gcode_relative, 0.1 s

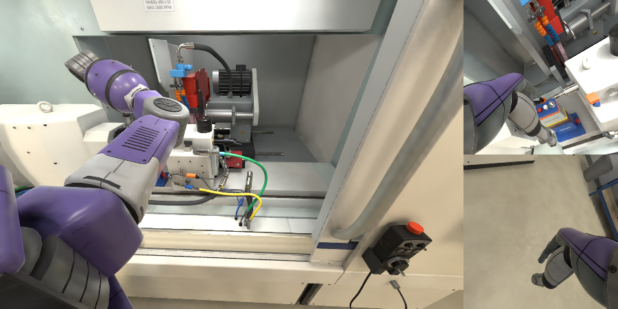R 60 -372 640, -48 4 -88, 68 -62 -39, 13, tips 14 27 125, 15 67 125, 6 43 74, -10 40 66. L 309 710 1242, 0 0 -100, -73 -69 0, 56, tips 15 0 126, 19 -96 127, 5 -46 94, -10 -40 66. Base. Head 37 31. Camera 76 54 1456, 68 52 -52, 60 -80 0

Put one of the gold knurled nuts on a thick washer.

T1 G91 G1 X0.0 Y0.0 Z0.0 A0.0 B0.0 C0.0 S12.8
T2 G91 G1 X0.0 Y0.0 Z0.0 A0.0 B0.0 C0.0 S72.2
T2 M100 (index) -0.2 -0.9 -0.1
